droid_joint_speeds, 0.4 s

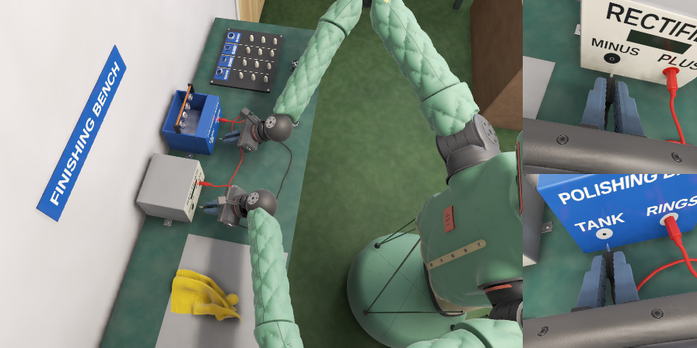R joints -51 115 37 127 -149 61 99, 757 -418 58, 79 -21 -57, -26 -97 0, 11. L joints 98 16 -105 106 -144 67 93, 823 -174 57, 78 -23 -58, -27 -96 1, 11. Torso joints 530. Base. Camera 661 264 1187, -1 -43 -90, -100 6 -2

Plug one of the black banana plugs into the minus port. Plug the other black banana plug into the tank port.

[-0.01, 0.02, 0.00, -0.01, 0.00, 0.00, 0.01, 1.00, -0.01, -0.01, 0.00, -0.01, -0.01, 0.01, 0.00, 1.00, 0.000, 0.000, 0.000, 0.002]
